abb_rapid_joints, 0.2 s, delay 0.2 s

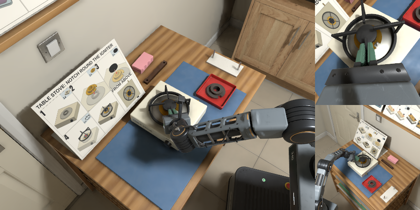R joints -9 52 74 -69 59 -65, 683 -56 983, 35 -76 -55, -91 -42 -1, 6. Torso joints 525. Camera 609 446 1825, 14 -53 -84, -97 -26 0
MoveAbsJ [-8.8,52.0,73.6,-68.8,59.3,-64.6], vmax, fine, tool0;
g_MoveTo 5.9;
Set_torso [524.7];

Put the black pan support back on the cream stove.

MoveAbsJ [-9.0,53.1,73.5,-69.8,59.4,-63.5], vmax, fine, tool0;
g_MoveTo 0.2;
